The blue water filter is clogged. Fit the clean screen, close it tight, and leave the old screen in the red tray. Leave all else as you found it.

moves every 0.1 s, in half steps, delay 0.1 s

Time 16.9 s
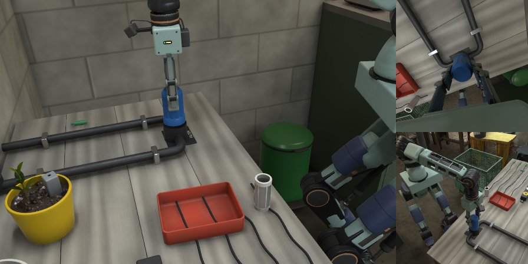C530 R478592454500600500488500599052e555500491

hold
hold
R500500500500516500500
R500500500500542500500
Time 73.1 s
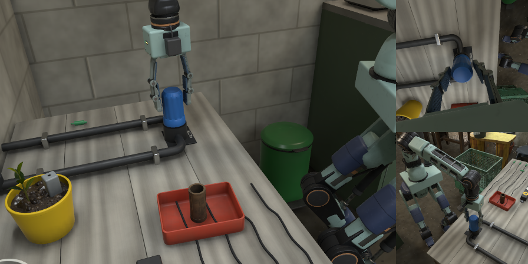C530 R478594454500600501587500550064e557495482

R498500501500390500500
R500500500500390500500
R502502499499398498500
R500500500499416498500
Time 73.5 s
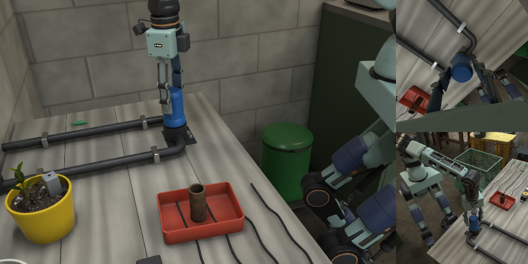C530 R478594454500600501523499597064e555498487

R500500500500442500500
R500500500498474501500
hold
R500500500
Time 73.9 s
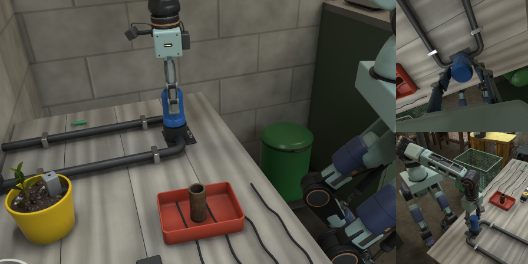C530 R478594455500600500488500599064e555500491

hold
hold
R500500500500500500460
R500500500500500500460
R500500500500500500460
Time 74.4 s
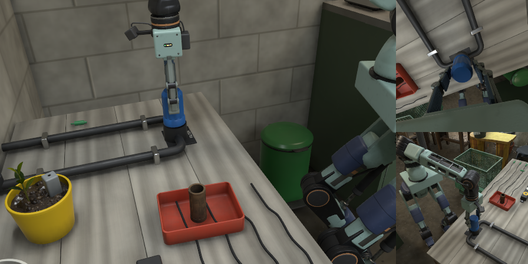C530 R478594454500600500488500599059e555500490

R500500500500500500460
R500500500500500500490
R500500500500500500490
R500500500500504500490
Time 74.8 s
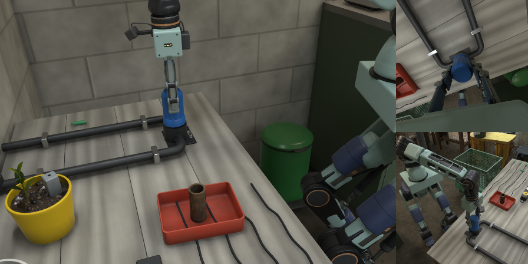C530 R478594454500600500488500599052e555500490

R500500500500528500500
R500500500500558500500
R500500500500584500500
R500500500502602499500
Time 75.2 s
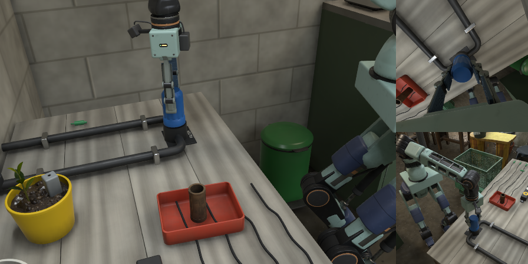C530 R478594454500600500526500596051e556498488

R500500500502610499500
R500500500503610500500
R500500500503608500500e504490479
R500500500502610499500
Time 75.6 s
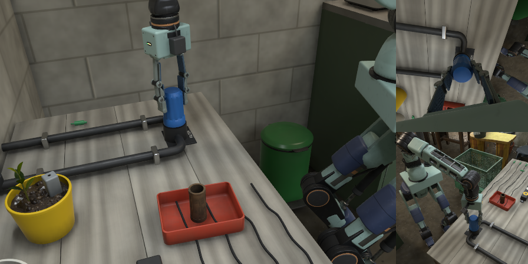C530 R478594454500600500588500547051e557495483

R500500500502612499500
R500500500502610499500
R501500502502610499500
R501500502502612499500
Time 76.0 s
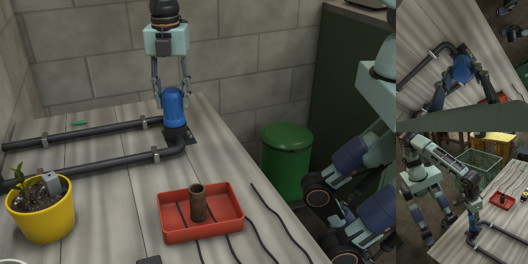C530 R478594454500600500594500467051e558493477

R501500502502612499500
R501500502502610499500
R501500502502610499500
R503500500500610500500
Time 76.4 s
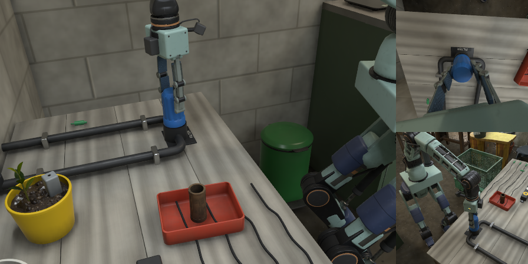C530 R478594454500600500539500408051e559492471

R503500500500612500500
R502500499502610499500
R502500499500610497500
R502500499499610498500
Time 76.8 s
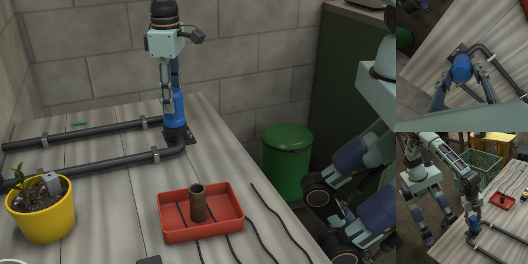C530 R478594454500600500459500409051e559491465

R502500499500612500500
R502500499500610500500
R502500499502610499500
R502500499502612499500
